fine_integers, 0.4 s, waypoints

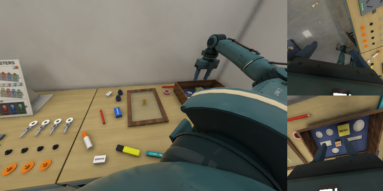R 215 -696 131, 0 -1 -100, -62 -78 0, 56. L 424 445 286, 0 0 -100, 22 -98 0, 110. Base. Head -45 39. Camera 89 -60 433, 55 -55 -64, -71 -71 0
21502,-69645,13074,29599,-10372,26,5618,42440,44548,28643,-31213,-3422,57,11000,0,0,0,-7857,6886

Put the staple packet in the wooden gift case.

28110,-56434,14184,29872,-9809,53,4818,42464,44546,28650,-31212,-3397,66,11000,-11,-5,-1,-7852,6886
